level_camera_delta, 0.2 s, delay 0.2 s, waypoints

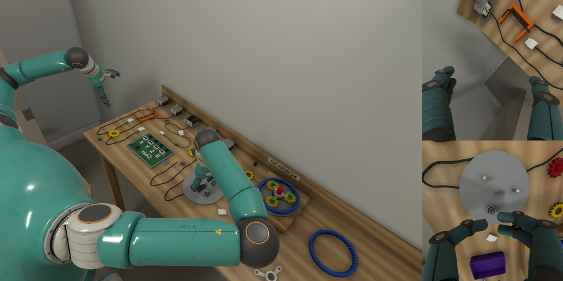R 52 717 538, 8 99 10, 77 -13 63, 14, tips 0 -16 129, 12 15 130, -12 15 130. L -381 638 973, 22 84 50, -7 53 -85, 126, tips 0 75 145, 12 -74 147, -12 -74 147. Base. Camera 782, 6 68 73, 100 -9 0

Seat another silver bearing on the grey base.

R500442500522530491500t500501500i500500500m500500500 L500500499
